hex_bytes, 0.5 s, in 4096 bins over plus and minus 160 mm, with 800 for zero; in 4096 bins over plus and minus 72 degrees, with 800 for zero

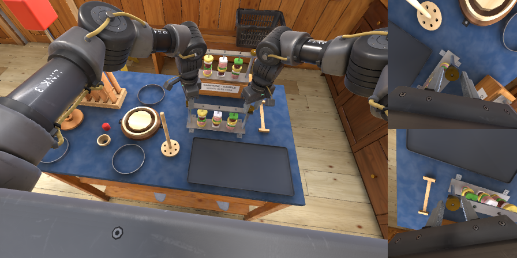R 235 594 471, 0 100 0, -92 0 -39, 40. L -19 594 506, 0 100 0, -27 0 96, 40. Base. Head 7 58. Camera 755, 0 85 53, 100 0 0

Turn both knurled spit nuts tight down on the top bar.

8008098008087FD165A20807802800801800164A1F800800801800800
